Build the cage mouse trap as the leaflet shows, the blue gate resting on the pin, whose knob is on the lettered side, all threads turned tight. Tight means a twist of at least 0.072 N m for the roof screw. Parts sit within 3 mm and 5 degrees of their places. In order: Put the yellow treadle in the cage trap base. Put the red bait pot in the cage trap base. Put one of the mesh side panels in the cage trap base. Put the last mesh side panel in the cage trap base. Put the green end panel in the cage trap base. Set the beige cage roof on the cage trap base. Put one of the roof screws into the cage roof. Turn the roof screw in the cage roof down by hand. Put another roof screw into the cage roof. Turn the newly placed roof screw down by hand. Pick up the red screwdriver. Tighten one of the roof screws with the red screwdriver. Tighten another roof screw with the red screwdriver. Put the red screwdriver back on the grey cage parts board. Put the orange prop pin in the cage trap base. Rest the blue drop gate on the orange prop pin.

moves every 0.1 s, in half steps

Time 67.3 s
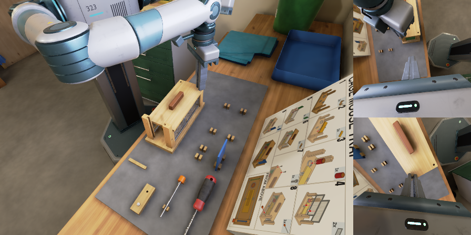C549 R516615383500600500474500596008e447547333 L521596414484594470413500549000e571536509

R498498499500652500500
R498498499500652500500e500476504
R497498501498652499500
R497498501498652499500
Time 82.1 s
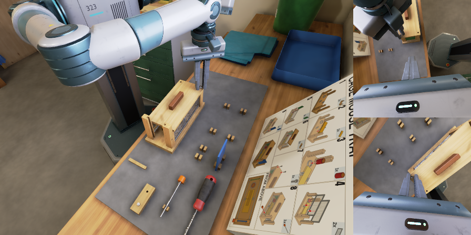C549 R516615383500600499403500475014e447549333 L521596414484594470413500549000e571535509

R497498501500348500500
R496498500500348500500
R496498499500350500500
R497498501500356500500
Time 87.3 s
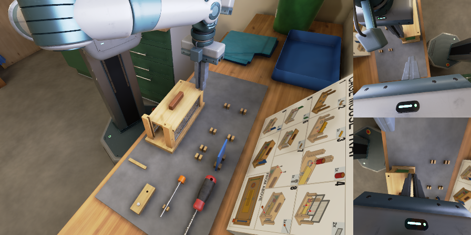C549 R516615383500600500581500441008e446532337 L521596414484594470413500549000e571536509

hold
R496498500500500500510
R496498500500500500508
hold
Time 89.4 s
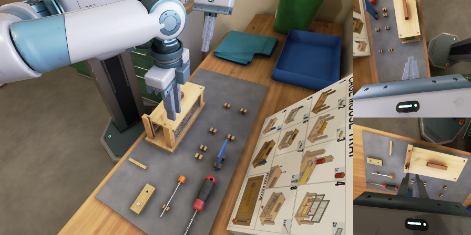C549 R492602336500600500536500593020e410538314 L521596414484594470413500549000e571536510

R444506398500380500500
R444510398498380499500
R444516398498380499500
R442522397498380499500
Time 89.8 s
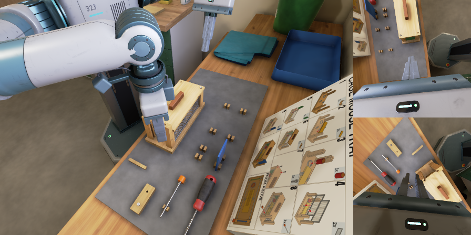C549 R484604319500600500470500595020e399543310 L521596414484594470413500549000e571536510

R444528398498380499500
R445536396498382499500e449532488
R444546398498382499500e454528490
R445570400497382501500
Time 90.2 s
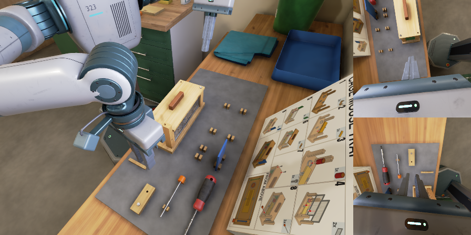C549 R475610302500600500417500556020e390548307 L521596414484594470413500549000e571536510

R447590406497386501500
R457606425497410501500
R471608448500438500500
R483580472500468500500
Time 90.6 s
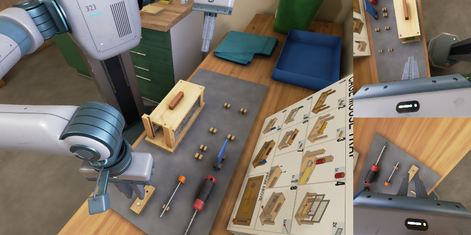C549 R468626289500600500400500505020e385557306 L521596414484594470413500549000e571536510

R491544490
R496514499498496499500
hold
R499498502
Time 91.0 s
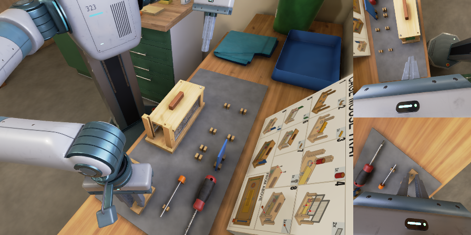C549 R467632287500600500400500499020e384560306 L521596414484594470413500549000e571536510

hold
hold
hold
R500496504
hold
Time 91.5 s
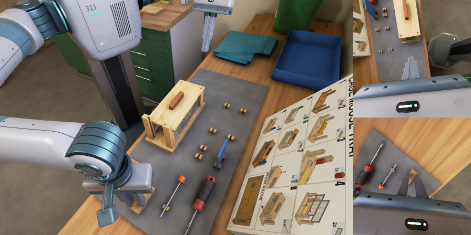C549 R467631288500600500400500499020e384560306 L521596414484594470413500549000e571536510

hold
hold
hold
R497520501
R497538501500498500500
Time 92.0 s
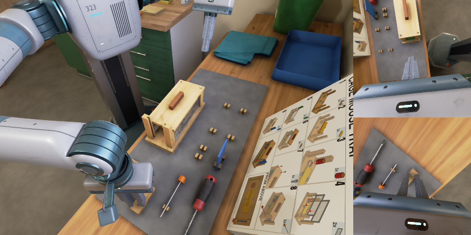C549 R468633288500600500400500499020e384560306 L521596414484594470413500549000e571536510

R497540501
R499524502500498500480
hold
R497500501
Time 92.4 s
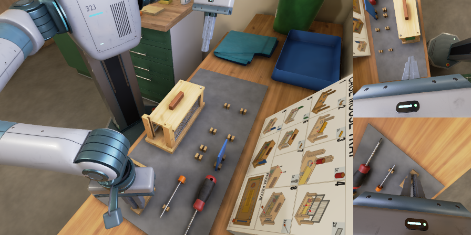C549 R468637288500600500400500498008e385563306 L521596414484594470413500549000e571536510

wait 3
R497500501
hold
R497494501
R499466504
R501430509500496500500
R508390529498484499500 L497498501
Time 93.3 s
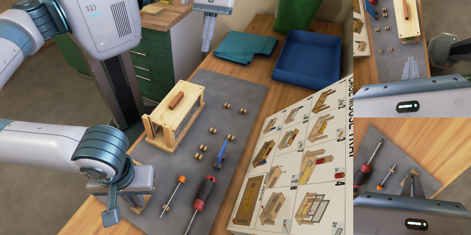C549 R468633288500600500400500498008e384561306 L521596414484594470413500549000e571536510

R514368555500468500500
R524366590500448500500
R532380619500432500500
R538404640500418500500e544448509
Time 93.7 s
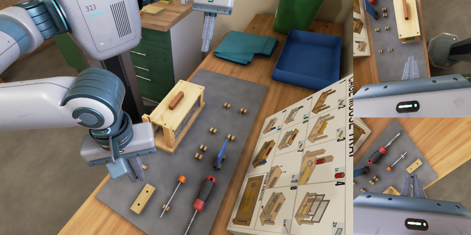C549 R471612300500600499403500474008e386551307 L521596414484594470413500549000e571536510

R542424653502410501500e554456511
R543444662502404501500e566466513
R545458667502402501500e578476516
R546470669502400501500e589484521
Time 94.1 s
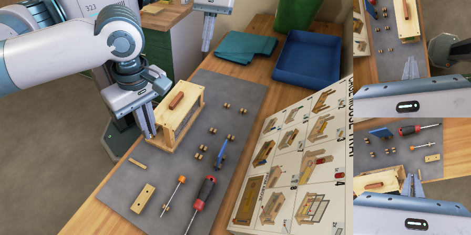C549 R478602325500600499429500429008e395544309 L521596414484594470413500549000e571536510

R546480669502400501500e599486527
R546490669502400501500
R546498669502400501500
R548506670502400501500
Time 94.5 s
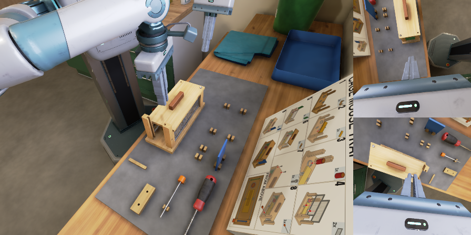C549 R485599349500600499472499404008e412542314 L521596414484594470413500549000e571536510

R546514669500400500500
R546526669501400498500
R543538662501406498500
R535550633503422499500
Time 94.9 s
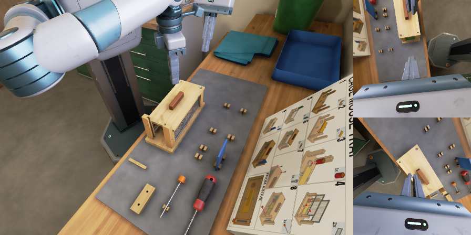C549 R494603380500600499534499406008e433545323 L521596414484594470413500549000e571536509

R525556598503442499500
R512542556503466499500
hold
R499506508
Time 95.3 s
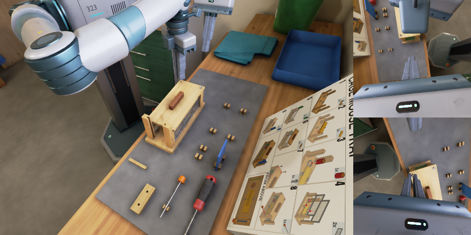C549 R497611393500600500558500418008e442550329 L521596414484594470413500549000e571536509

hold
hold
hold
R499506497498498499500e500496500
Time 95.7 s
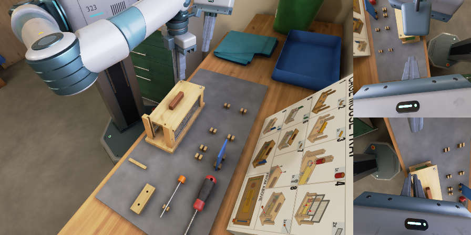C549 R498611393500600500558500418008e442551329 L521596414484594470413500549000e571536509

R499510497
R499510497
R498506499500498500500
hold
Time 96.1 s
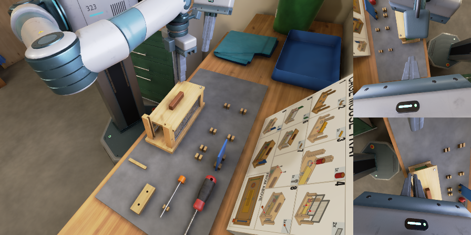C549 R498612393500600500559499419008e442550329 L521596414484594470413500549000e571536509

hold
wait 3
R496498499
hold
hold
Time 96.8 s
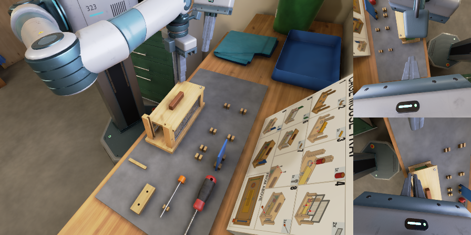C549 R498613393500600500559500419008e442550329 L521596414484594470413500549000e571536509

R496498500
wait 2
R497506501
R498512499
hold
